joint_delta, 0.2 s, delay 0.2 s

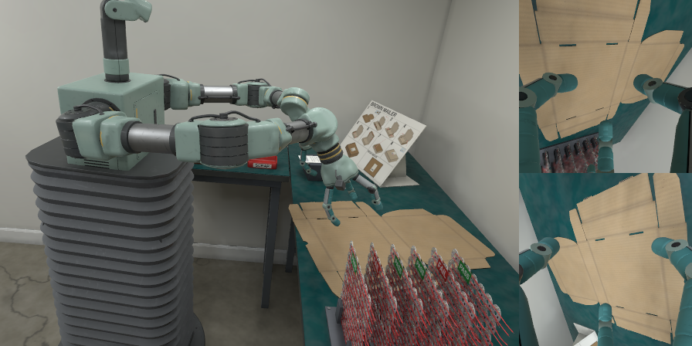R joints 99 20 -99 77 -131 82 67, 702 -104 198, 52 0 -85, -74 50 -45, 110, tips 0 -63 147, 55 31 147, -55 31 147. L joints 88 35 -81 99 -150 101 88, 635 166 190, 52 0 -85, 49 82 30, 69, tips 0 43 145, 37 -21 146, -37 -21 146. Torso joints 339. Base. Camera 538 -996 661, -9 91 -41, 99 13 7

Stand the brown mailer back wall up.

R500501500501500500501501t500500499i500500500m500500500 L500500500501499501501501t500500500i500500500m500500500 B582496526
